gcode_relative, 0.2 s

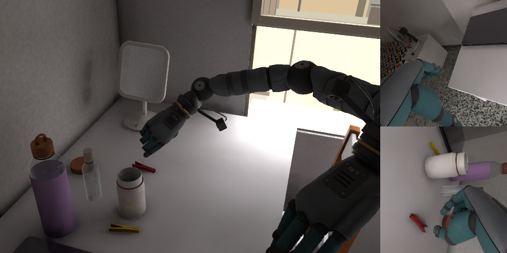R 416 -647 814, 33 -48 -81, 82 57 1, 13, tips 15 27 124, 15 66 125, 6 44 75, -10 40 66, -21 39 60. L 439 -44 1053, 0 0 -100, -100 0 0, 96, tips 15 12 123, 21 -106 124, 4 -106 125, -13 -107 122, -28 -104 102. Camera 738 192 1452, -40 -75 -53, -89 46 1

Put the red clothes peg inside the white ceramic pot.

T1 G91 G1 X0.0 Y0.0 Z0.0 A0.0 B0.0 C0.0 S13.1
